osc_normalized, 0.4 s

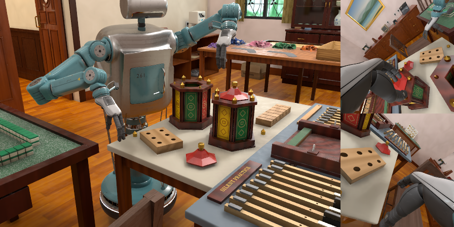R 474 -346 69, 0 0 -100, 100 0 0, 96, tips 15 -12 123, 21 106 124, 4 106 125. L 585 93 289, 4 1 -100, -60 80 -2, 36, tips 15 -22 124, 24 -72 125, 7 -72 125. Base. Camera 1496 -813 544, -77 54 -34, 58 81 -1

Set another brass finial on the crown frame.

[0.000, 0.000, 0.000, 0.000, 0.000, 0.000, -1.00, 0.000, 0.000, 0.000, 0.000, 0.000, 0.000, 0.000, 0.000, 0.000, 0.416, 0.364, -0.121, -0.016, 0.039, 0.314, 0.25, 0.000, 0.000, 0.000, 0.000, 0.000, 0.000, 0.000, 0.000, 0.000, 0.000, 0.000, 0.000]
